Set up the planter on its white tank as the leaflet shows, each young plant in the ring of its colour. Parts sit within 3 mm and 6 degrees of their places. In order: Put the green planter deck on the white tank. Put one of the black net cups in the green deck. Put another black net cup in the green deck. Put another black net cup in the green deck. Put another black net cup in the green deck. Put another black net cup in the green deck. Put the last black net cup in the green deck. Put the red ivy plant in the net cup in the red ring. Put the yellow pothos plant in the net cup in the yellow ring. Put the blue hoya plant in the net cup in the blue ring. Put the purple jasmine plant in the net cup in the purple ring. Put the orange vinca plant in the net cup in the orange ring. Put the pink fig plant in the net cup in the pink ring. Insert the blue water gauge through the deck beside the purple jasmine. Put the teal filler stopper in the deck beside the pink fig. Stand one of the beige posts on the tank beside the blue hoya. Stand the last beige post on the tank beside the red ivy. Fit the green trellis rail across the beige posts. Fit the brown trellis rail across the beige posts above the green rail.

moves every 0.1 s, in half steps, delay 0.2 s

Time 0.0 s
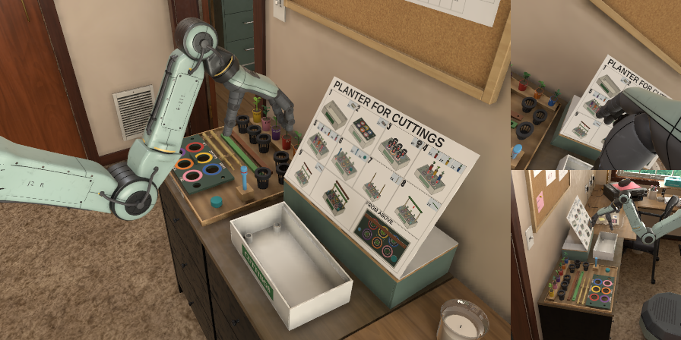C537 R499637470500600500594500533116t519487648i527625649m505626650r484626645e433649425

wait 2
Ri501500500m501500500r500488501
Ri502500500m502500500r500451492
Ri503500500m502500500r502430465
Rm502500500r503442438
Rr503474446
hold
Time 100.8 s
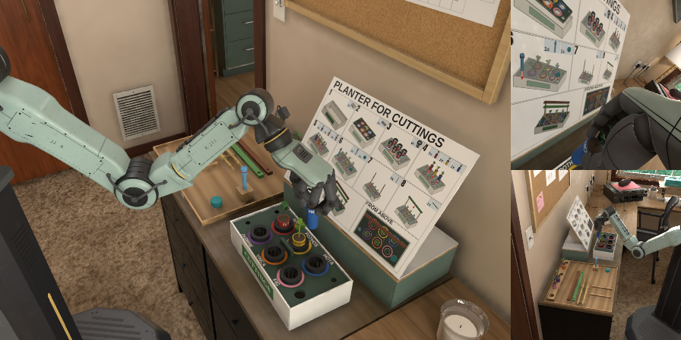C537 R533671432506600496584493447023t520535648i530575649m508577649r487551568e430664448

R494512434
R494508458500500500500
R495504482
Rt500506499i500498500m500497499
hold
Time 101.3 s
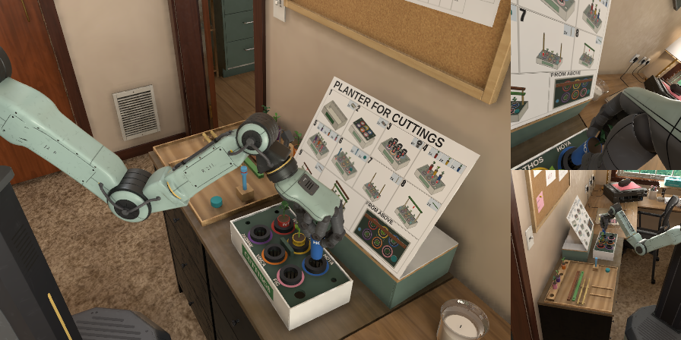C537 R532674416505600498585495447023t520535648i530575649m508577649r487551568e430664440

hold
R500510500500502502500
R502524500
R502548500
R500564500
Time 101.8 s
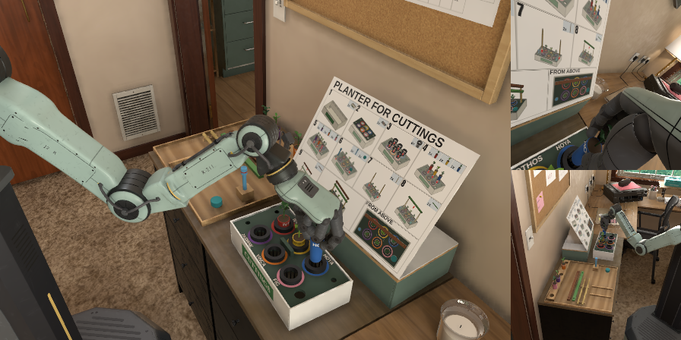C537 R532676416504600498584495446023t520534649i531576650m508577650r487551568e429665440

R498558500
R498540500
R500520500t500502500i500499500m500499500
R500508500t500499500i500501500m500501500
hold
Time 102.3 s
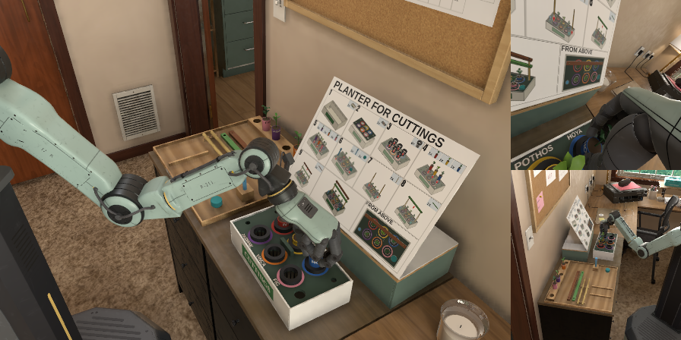C537 R532689416504600498584496446024t520534649i531576650m508577650r487551568e425669441

Rt500499500i500501500m500501500
Rt500499500i500501500m500501500
Rt500497500i500503500m500503500
Rt500495500i500506500m500505500r500499503
Rt500496500i500506500r500498507
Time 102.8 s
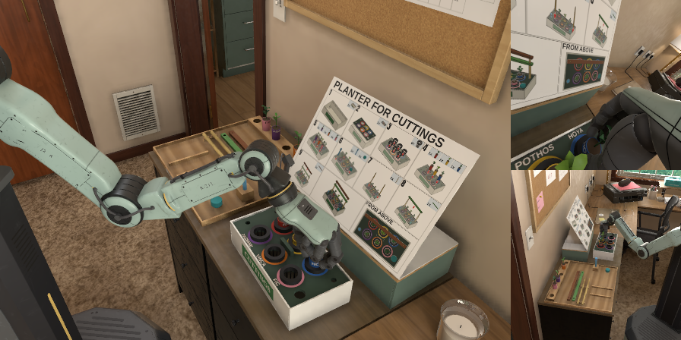C537 R532689416504600498584495446028t519532649i531578650m508580650r487551568e424669441

Rr500497508
Rr500499507
R500490500r500500505
R500474500r500500503
R500452500
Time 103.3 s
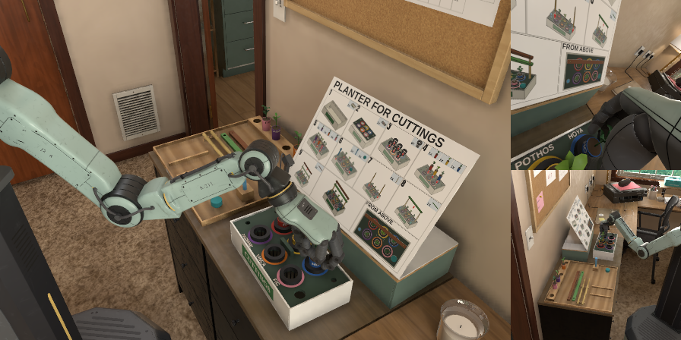C537 R532688416504600498584495446037t519528649i531584650m508584650r487549578e425669441

R500434502r500500501
R496426515500498500500
R489430532
R480442558500498500500
R470458583500496502500
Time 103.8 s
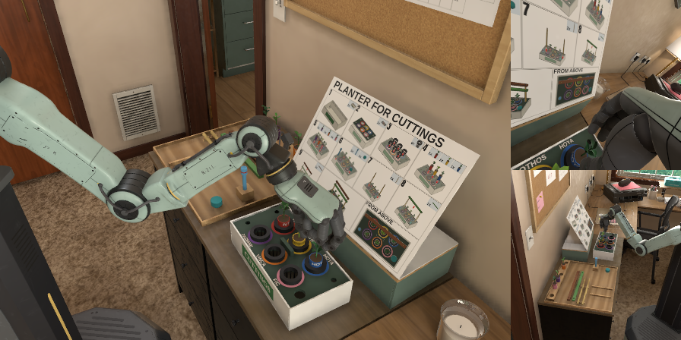C537 R531672419505600498585495447037t519528649i531584650m508584650r487549580e430664441

R466474598500494502500
R465484604500494502500
R465490604500494502500
R465494604500494502500
R465500604500494502500
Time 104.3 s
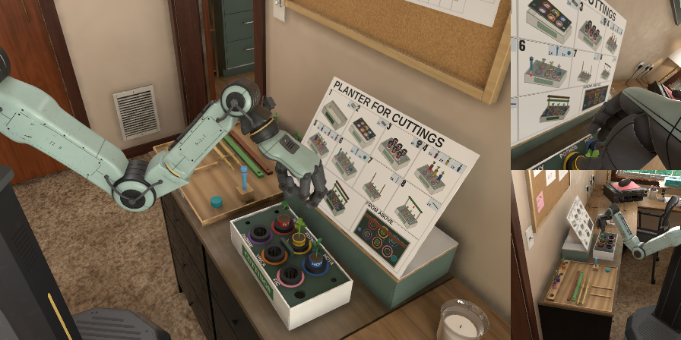C537 R522664445505600498587495451037t519528649i531584650m508584650r487549580e428666454

R465502604500494502500
R469500606500496500500
R473500605500494500500
R475502605500494502500
R477500606500494502500
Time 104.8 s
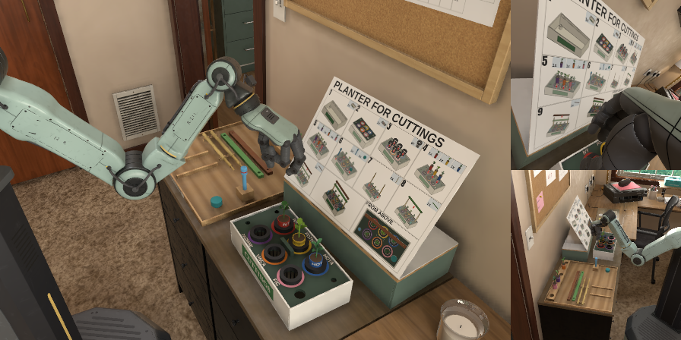C537 R513664474505600497589494455037t519528649i531584650m508584650r487549580e422669468

R484500608500494500500
R488500609502494500500
R490500609502494502500
R494498608500494500500
R500500607500494500500
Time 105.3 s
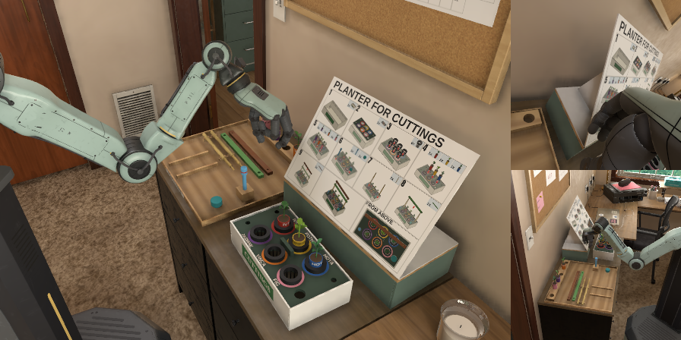C537 R508664503505600498592495460037t519528649i531584650m508584650r487549580e420666482

R504500607502494500500
R508500608502494500500
R510500608
R514502607502494500500
R514508605502494498500
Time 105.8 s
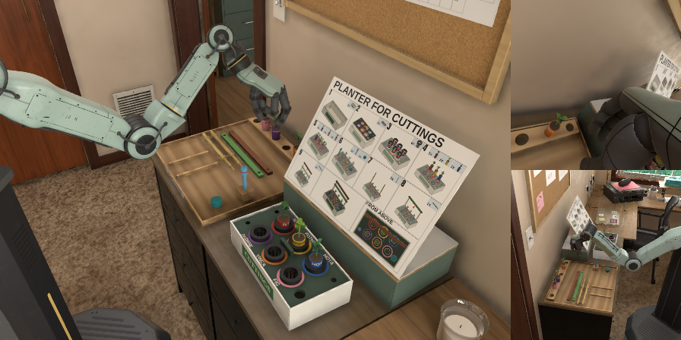C537 R509664533504600497593495464037t519528649i531584650m508584650r487549580e421657498

R513518603502494498500
R515528601502494498500
R513544587
R510560569502496500500
R506560544
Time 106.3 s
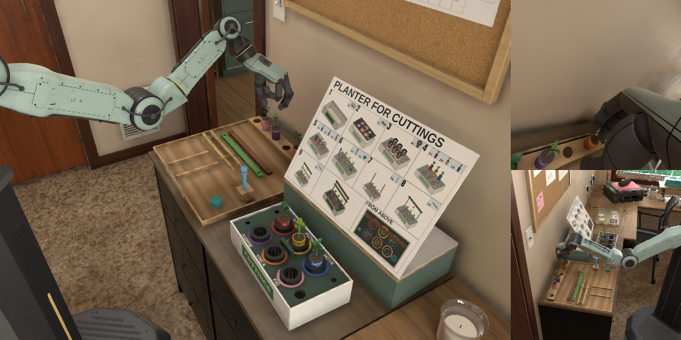C537 R513671561505600497595495469037t519528649i531584650m508584650r487549580e422643511

R505546518502498498500
R503526504
R500510500
hold
hold
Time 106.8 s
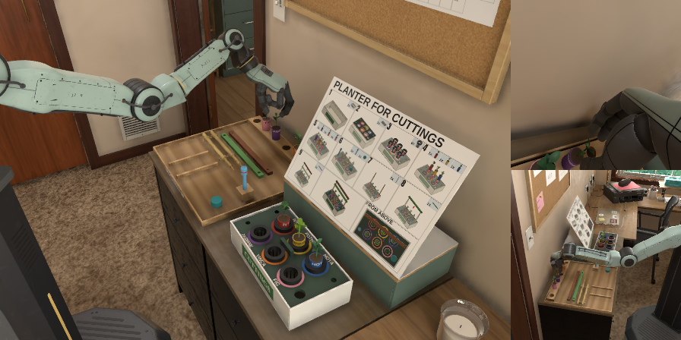C537 R514681567505600498595495470037t519528649i531584650m508584650r487549580e422642513

R500516500
R500534502
R500554502
R502560502
R500552502
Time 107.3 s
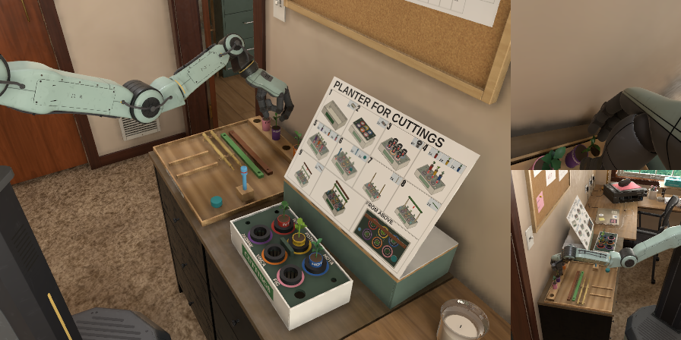C537 R514688567505600498595495470037t519528649i531584650m508584650r487549580e421643512

R500534500t500502500i500498500m501498500
R500516500t500505500i500495500m501495500
R500506500t500505500m500495500
Rt500505500i500495500m500495500
Rt500504500i500495500m500495500
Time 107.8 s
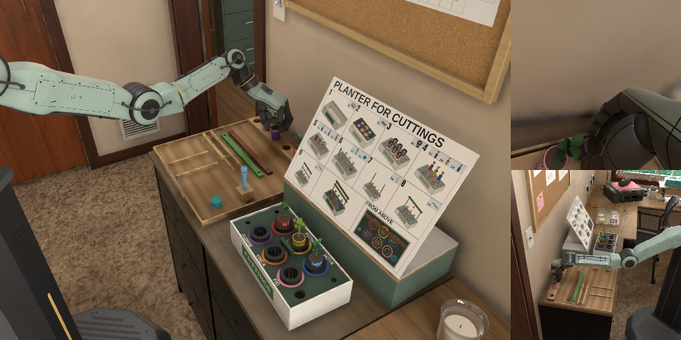C537 R514697568505600498595495470029t520532649i531580650m508580650r487549580e421644512

Rt500505500i500495500m500499500
Rt500503499i500500499m500498499
R500496500t500506498i499499499m500497498r500500497
R500472500m500496498r500500496
R499448496t500507499i500497500m500495499
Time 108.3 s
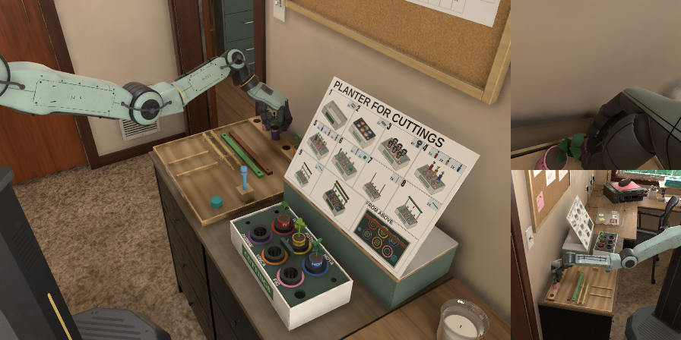C537 R514696568505600498595495470024t520534649i531576649m508578650r487549579e421644512

R497440478t500506499r500500497
R494446456r500500497
R492458434t500508498m499495498r500500497
R492468418t500509498i499497499m499494498r500501497
R490478406r500501497
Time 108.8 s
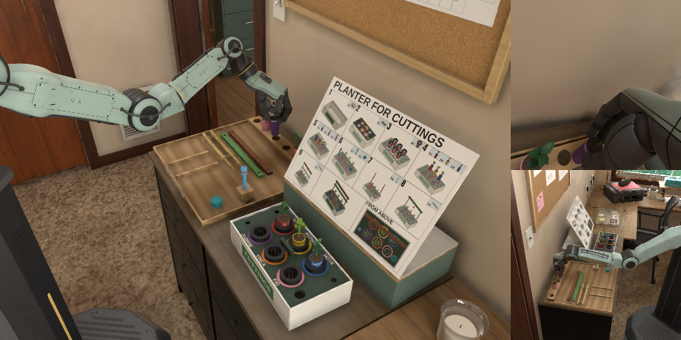C537 R513682559506600498595494471023t520535649i531576650m508578650r487549573e420650507

R489482399t500510498i499496499m500493498r500501497
R488486393r500501497
R487490389
R487492389
R488492391m500493497r500501499
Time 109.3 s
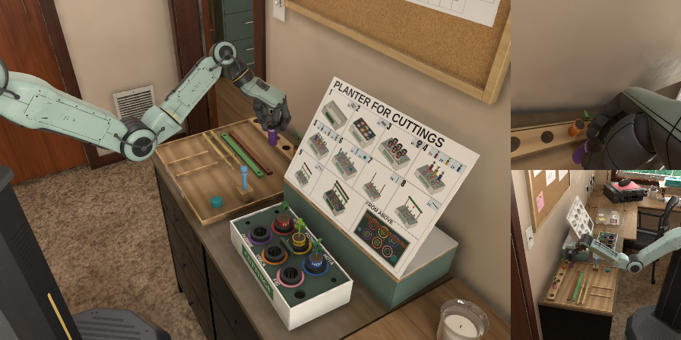C537 R510677532506600499595494471022t520535649i531575650m508577650r487551569e416664492

R488494391
R487498389
R489498388
R490498390
R488498391
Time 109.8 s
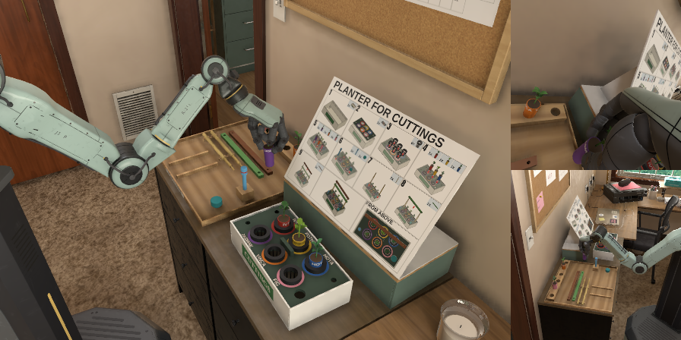C537 R507676502506600499595494471022t520535649i530575650m508577650r487552568e413673476

R486496391
R488496391
R488498391
R488496393
R488496393
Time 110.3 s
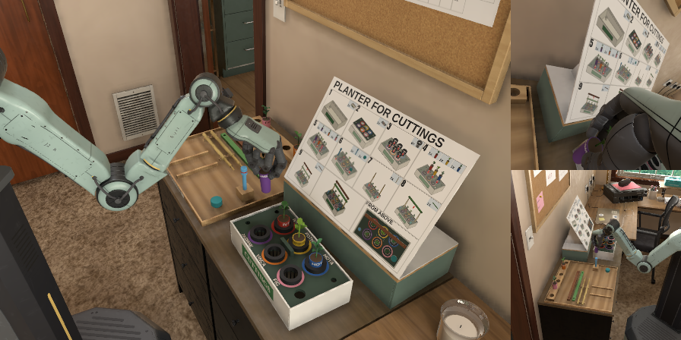C537 R504675471505600498595494471022t520535649i530575650m508577650r487552568e410678462

R489496397
R487498401
R490498421
R494498444
R496498470
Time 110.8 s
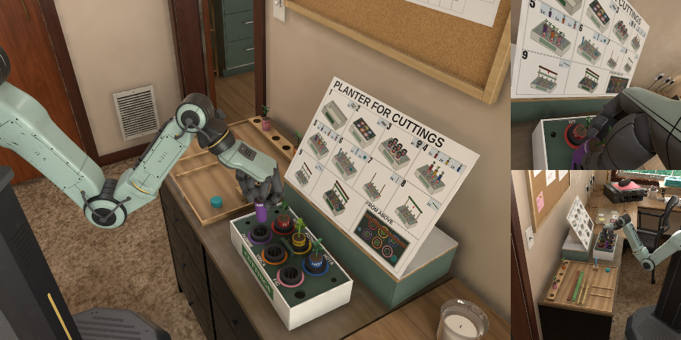C537 R501674444505600498595495471022t520535649i530575650m508577650r487552568e408680450

hold
R500500498t499509498i500498500m500494498
Rt499508498m500495498
hold
R500506502
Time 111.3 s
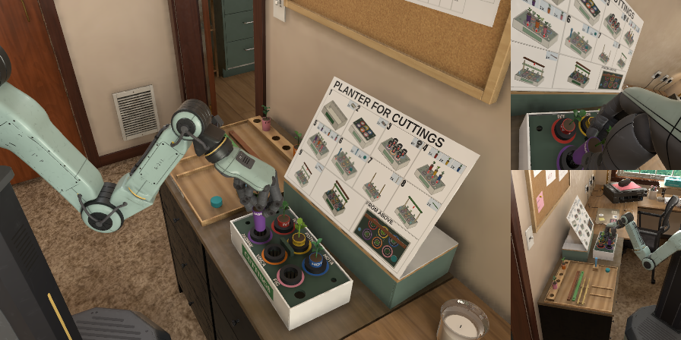C537 R500674440505600498595495471023t519535649i531575650m508577650r487552568e408680448

R499516504
R499528504
R498540502
R498548500
R500548500
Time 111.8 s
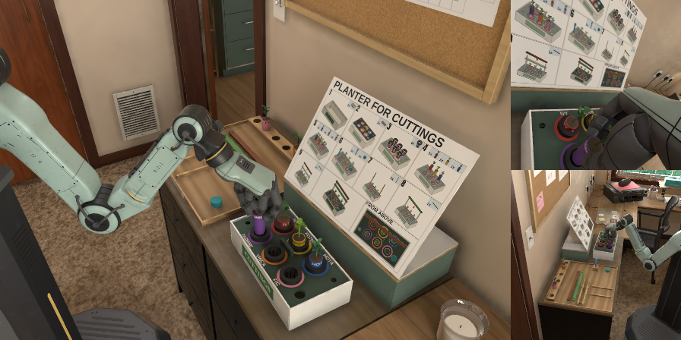C537 R500680441505600498595495471023t519535649i531575650m508577650r487552568e404682448

R500538500
R498526500t501507498
R500514500t500503499i500499499m500498499
R500506500t500499500i500501500m500500501
Rm500501500
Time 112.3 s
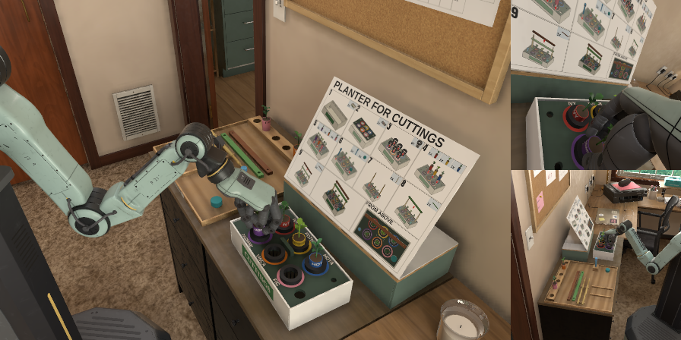C537 R500689441505600498595495471023t519535649i531575650m508577650r487552568e398685449

Ri500501500
Rt500499500i500501500m500501499
Rt500498500i500502500m500502500
Rt500495500i500506500m500506500r500499501
Rt500494500i500507500m500506500r500498506
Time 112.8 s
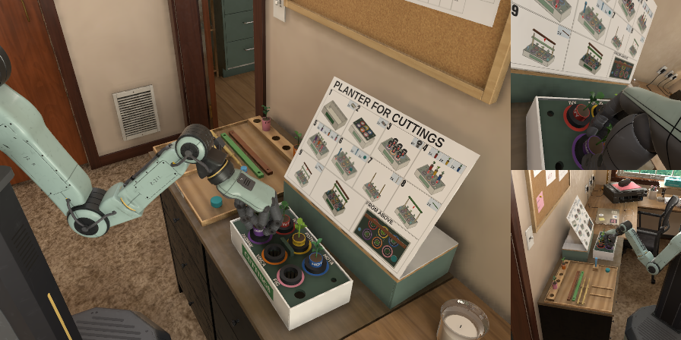C537 R500689441505600498595494471027t519533649i531578650m508580650r487552568e398685449

Rt501497500m500503500r500497508
Rr500498508
Rr500499506
R500488500
R500468500
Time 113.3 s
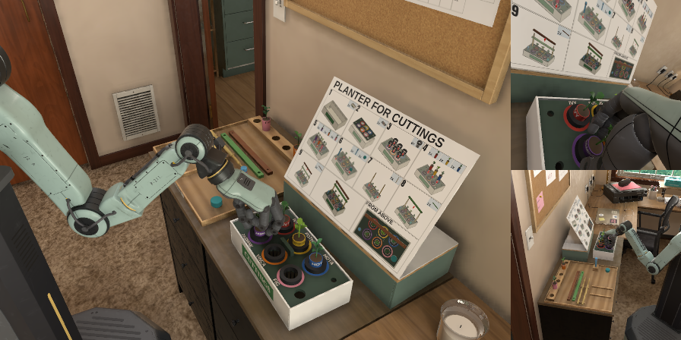C537 R500689441505600498595494471038t519528649i531584650m509584650r487548577e398685449

R500448500r500500501
R500436500
R504440512500502498500
R508448527
R513466557498502498500
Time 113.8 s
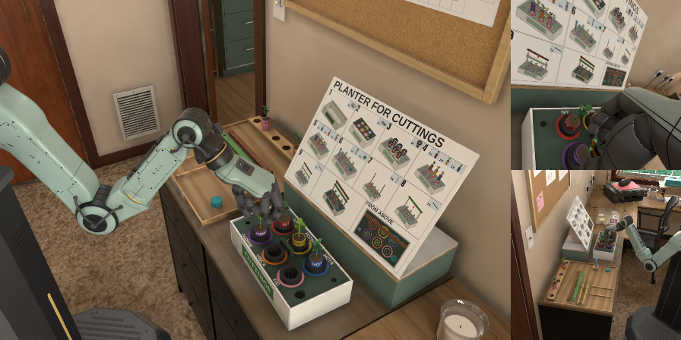C537 R501676442506600498595493470038t519528649i531584650m509584650r487548580e406681449

R515486585498502498500
R515500603500502498500
R516506607500502498500
R516506607500502498500
R516506609500502498500
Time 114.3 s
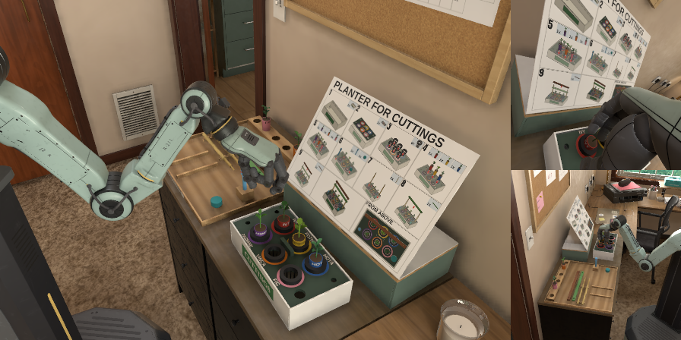C537 R504672464508600496594491468038t519528649i531585650m509584650r487548580e410678460

R516504609500502498500
R516504609500502498500
R520506606500502500500
R528508603502502500500
R535512600502502500500
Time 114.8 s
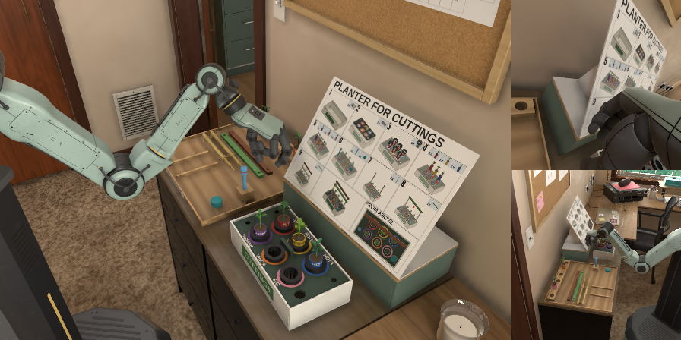C537 R509674494508600495593490466038t519528649i531585650m509584650r487548580e414673475

R543516599502502500500
R548516594502502502500
R550516590502502502500
R551516583504502501500
R548516576
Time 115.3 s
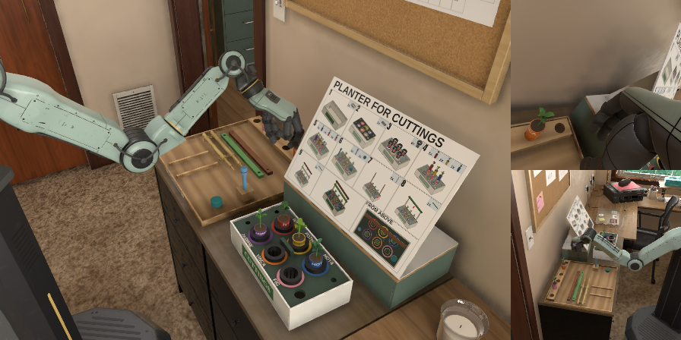C537 R521678521506600496593493463038t519528649i531585650m509584650r487548580e422661489

R540512565504500499500
R529508546502500500500
R520504527502500500500
R510502511
hold
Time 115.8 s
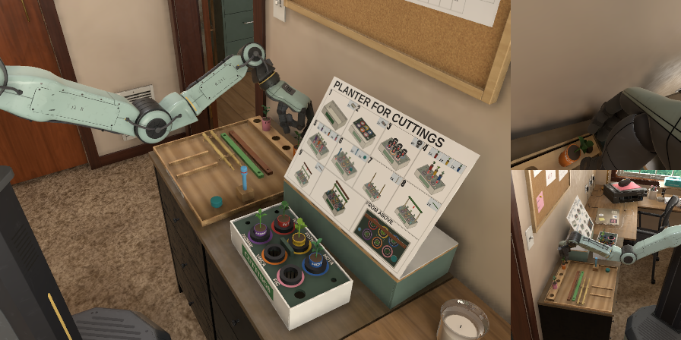C537 R530681537504600497592495462038t519528649i531585650m509584650r487548580e429647498

hold
hold
R502516500
R502534500
R502552498
